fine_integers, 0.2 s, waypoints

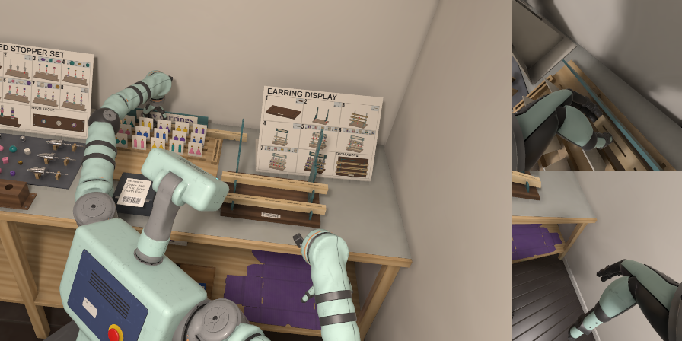R 358 -350 195, -23 13 -97, 84 -48 -26, 81, tips 13 -10 103, 18 89 104, 3 90 105. L 660 569 44, 40 -26 -88, 48 -75 45, 30, tips 12 -18 105, 17 -61 105, 3 -61 106. Base. Camera -275 -558 1089, 62 44 -65, 65 -75 11
35762,-34966,19513,-25133,-14588,1951,8060,1263,-1036,10330,1783,8900,10427,340,8964,10528,65976,56911,4358,25904,8257,4396,2989,1208,-1848,10458,1730,-6086,10524,336,-6109,10556,0,0,0

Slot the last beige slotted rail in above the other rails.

35750,-34986,19511,-25061,-14702,1964,8060,1258,-1031,10331,1785,8896,10429,337,8960,10529,68617,53551,4318,25892,8248,4396,2897,1219,-1831,10460,1724,-6063,10522,343,-5945,10543,-2,-11,0
